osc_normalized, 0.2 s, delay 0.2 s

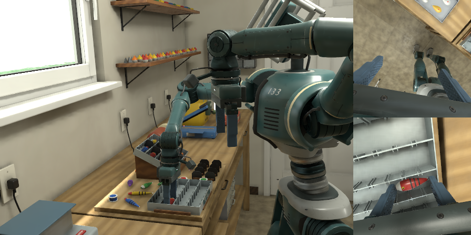R 436 -103 46, 5 12 -99, 36 92 13, 65. L 314 274 375, 0 0 -100, 0 -100 0, 110. Base. Camera 489 1078 603, -7 -97 -22, -100 9 -5

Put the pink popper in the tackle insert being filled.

[0.000, 0.000, 0.006, 0.038, -0.013, 0.002, -0.18, 0.000, 0.000, 0.000, 0.000, 0.000, 0.000, -1.00, 0.000, 0.000, 0.000]
